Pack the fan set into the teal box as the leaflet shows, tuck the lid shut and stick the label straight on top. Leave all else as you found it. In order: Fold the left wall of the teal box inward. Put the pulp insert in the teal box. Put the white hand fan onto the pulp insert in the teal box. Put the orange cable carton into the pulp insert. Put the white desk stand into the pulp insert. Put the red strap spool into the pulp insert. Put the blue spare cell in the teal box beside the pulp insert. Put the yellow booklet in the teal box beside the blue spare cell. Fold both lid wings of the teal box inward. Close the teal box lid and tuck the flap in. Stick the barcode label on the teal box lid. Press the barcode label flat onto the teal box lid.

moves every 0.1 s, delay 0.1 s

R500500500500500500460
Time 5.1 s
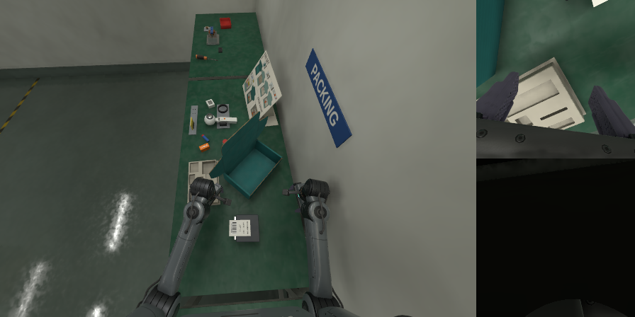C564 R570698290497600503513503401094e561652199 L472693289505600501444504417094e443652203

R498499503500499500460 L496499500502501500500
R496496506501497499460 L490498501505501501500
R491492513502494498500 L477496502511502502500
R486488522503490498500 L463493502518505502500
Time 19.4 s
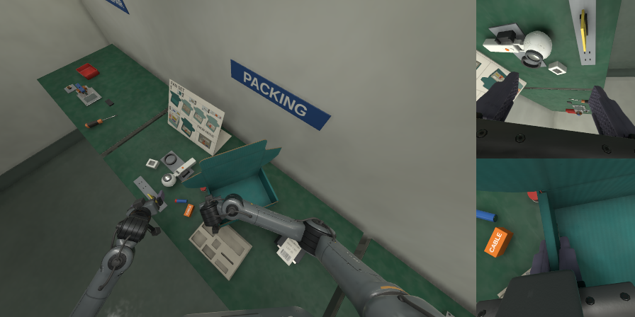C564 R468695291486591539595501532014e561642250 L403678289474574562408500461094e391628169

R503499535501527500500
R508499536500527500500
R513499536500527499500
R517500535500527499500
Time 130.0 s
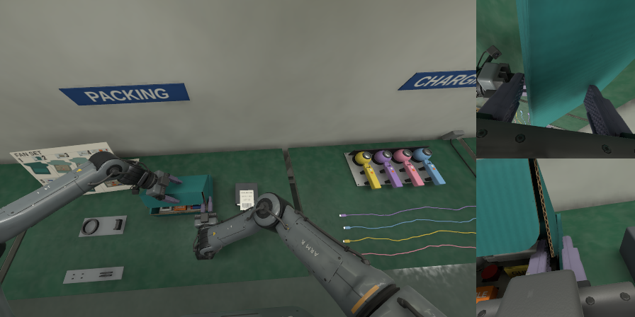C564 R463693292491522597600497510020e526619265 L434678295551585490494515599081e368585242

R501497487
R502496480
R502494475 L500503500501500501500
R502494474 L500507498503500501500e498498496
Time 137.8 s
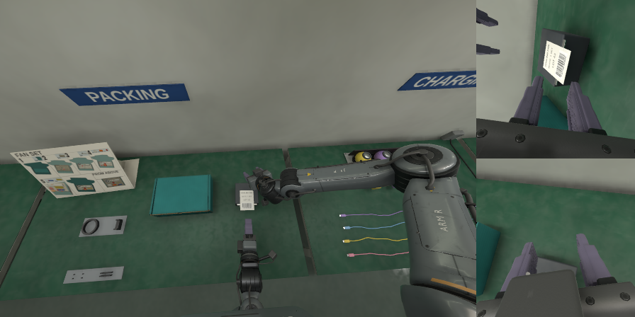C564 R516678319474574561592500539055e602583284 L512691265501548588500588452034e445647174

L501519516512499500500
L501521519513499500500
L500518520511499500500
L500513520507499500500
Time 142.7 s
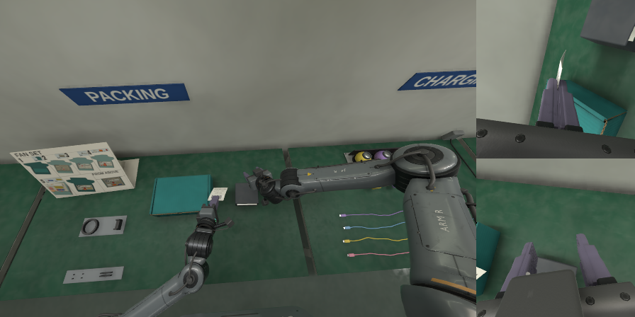C564 R516678319473574561592500540055e602582283 L473675289512559580511579440000e405643186

L439495507504495507500e458471497
L440500505508495509500e465470494
L441505504510496509500
L450514501509497508500
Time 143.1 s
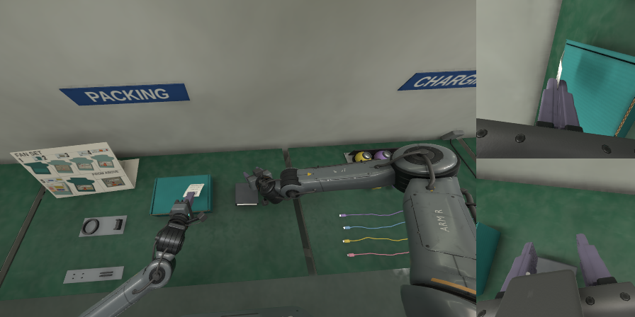C564 R516678319474574561592500540055e602582283 L447672292503556582508582444000e384629186

L463521500507497506500
L479520500504498503500
L491515499502499501500
L497508499
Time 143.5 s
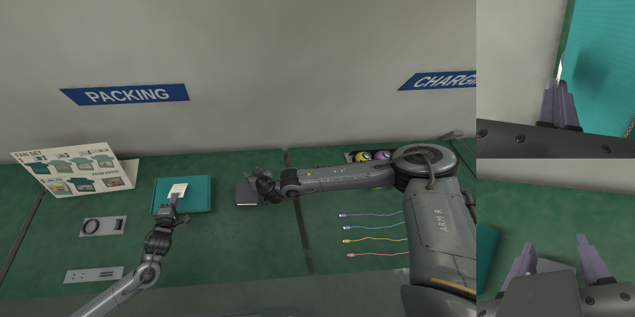C564 R516678319474574561592500540055e602583283 L430680293495548588503588453000e379623184

hold
hold
hold
hold
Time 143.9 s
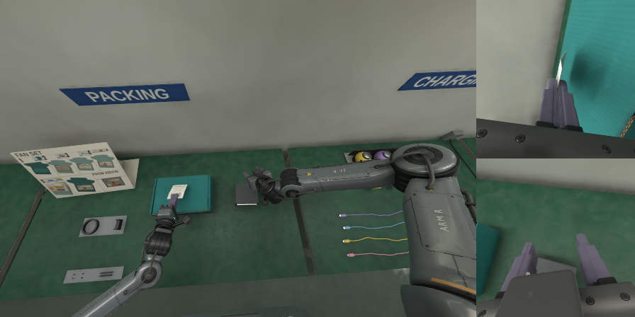C564 R516678319474574561592500539055e602583283 L429682292494547588503588453000e380624183

hold
L501499501
hold
hold
hold
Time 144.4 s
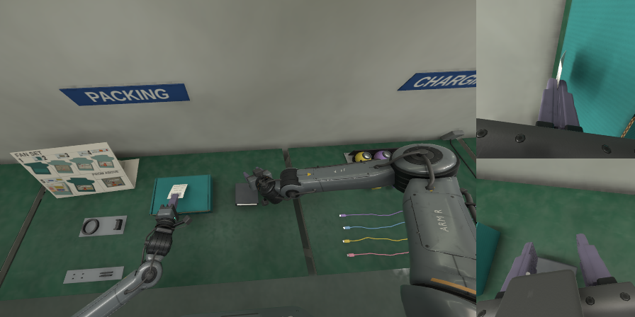C564 R516678319474574561592500539055e602583283 L429681293494547588503588453000e380624183

L499504501
L499509502
L499514503
L499518503
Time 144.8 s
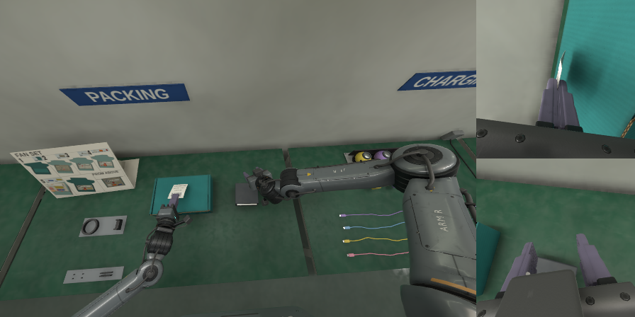C564 R516678319474574561592500539055e602583283 L429684293494547588503588453000e381625184

L499519500
L500517497e504504502
L500514497
R500500500 L500511498
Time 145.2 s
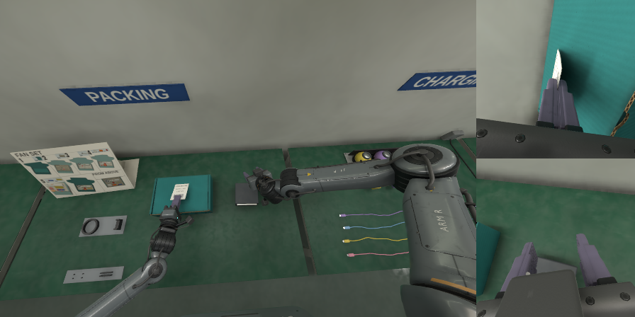C564 R516678319474574561592500539055e602583284 L429692293495547588503588453000e383627184

L500510498
L500510498
L500508498
L500507499
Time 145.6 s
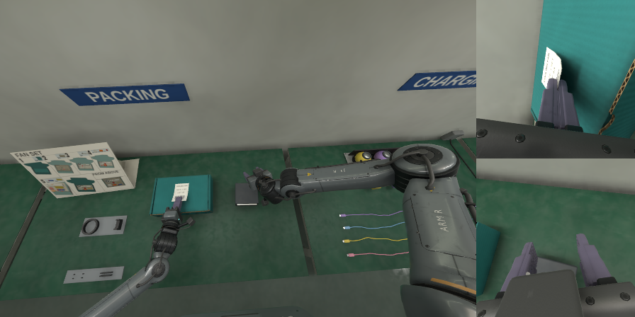C564 R516678319474574561592500539055e602583283 L429696292494547588503588453000e385629184

hold
L500501500500500500513
L500499500
L500498500
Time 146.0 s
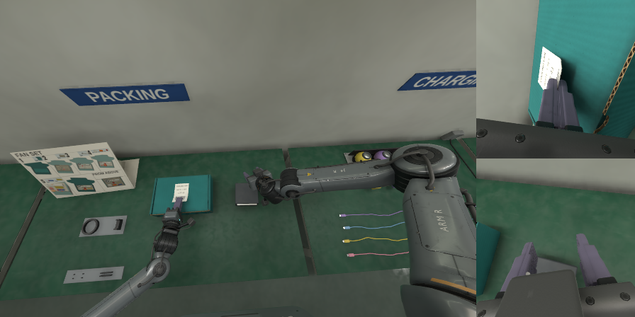C564 R516678319474574561592500539055e602583283 L429698292495547588503588453000e386630184

L500498500
L500498500
L500498499
L500498499
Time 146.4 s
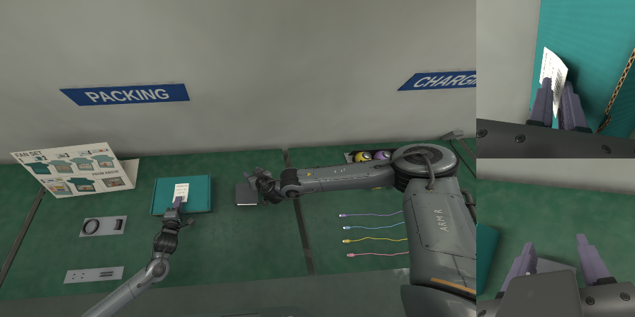C564 R516678319474574561592500539055e602583283 L429697292495547588503588453013e385629184

L500499496
L500499492
L501500487
L501500485
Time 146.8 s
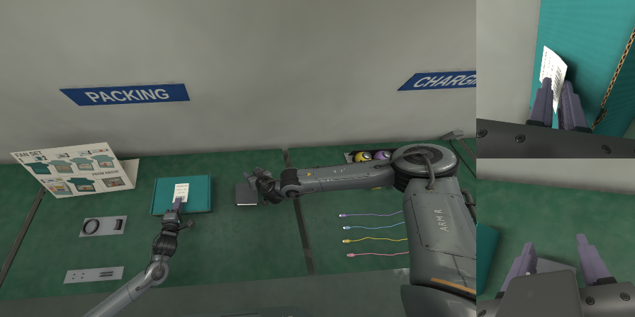C564 R516678319474574561592500539055e602583283 L429696289494547588503588453013e385629183

L501500486
L501500489
hold
L500500499
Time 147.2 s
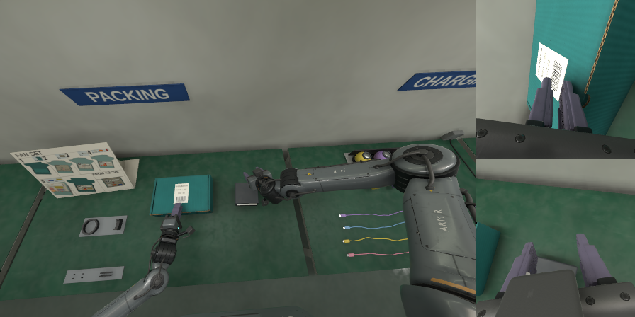C564 R516678319474574561592500540055e602583283 L429696284495547588503588453013e384627180

hold
hold
L500498504498500500500
L500495510497500500500
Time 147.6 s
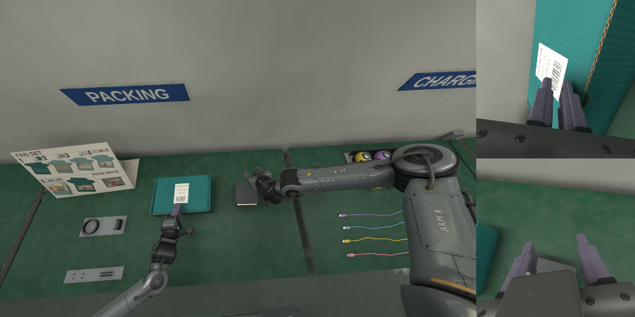C564 R516678319474574561592500539055e602583283 L429696284494547588503588453013e384627179

L499491520495500500500e493499515
L499490527492500500500
L498493532490500499500
L498497533489500499500
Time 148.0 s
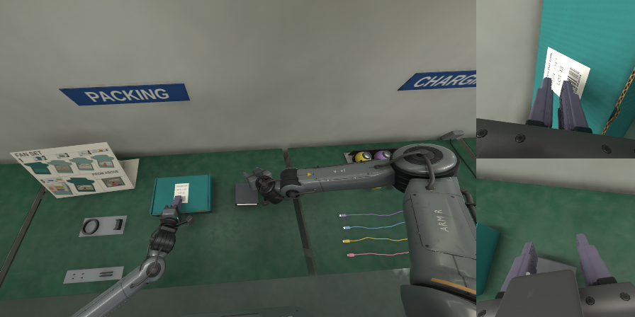C564 R516678319474574561592500539055e602583283 L429693294495556583503583445013e382626185

L498501535489500499500
L498505534489500499500
L498506528491500499500e503506524
L499507519493501500500e504505519
